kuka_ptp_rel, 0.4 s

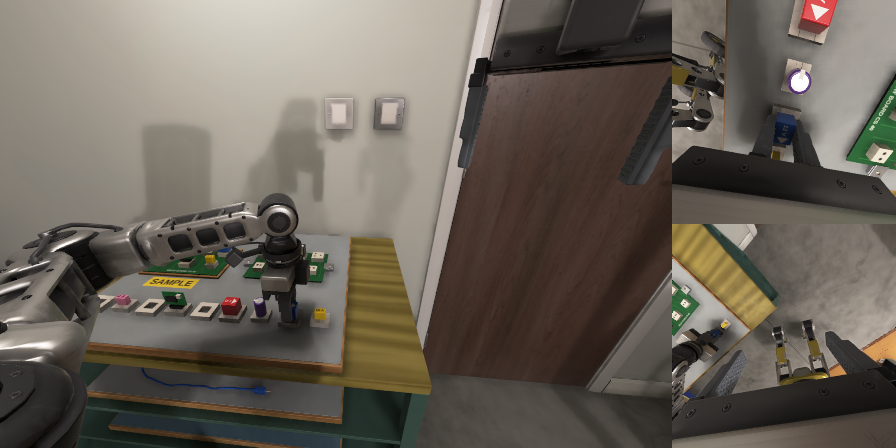R joints 150 -4 -125 56 -22 101 -133, 403 15 368, 0 0 -100, 0 -100 0, 110. L joints 63 75 -59 119 87 -98 -19, 363 328 49, 0 0 -100, 88 47 0, 23. Torso joints 278. Base. Camera 117 51 405, 76 50 -42, 55 -83 0

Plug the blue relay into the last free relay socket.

R: PTP_REL {A1 -0.10, A2 -0.06, A3 -0.03, A4 -0.14, A5 -0.02, A6 0.04, A7 -0.05}
L: PTP_REL {A1 3.86, A2 -2.63, A3 2.20, A4 -4.17, A5 1.99, A6 -5.43, A7 -1.59}
L: GRIP(0.0)
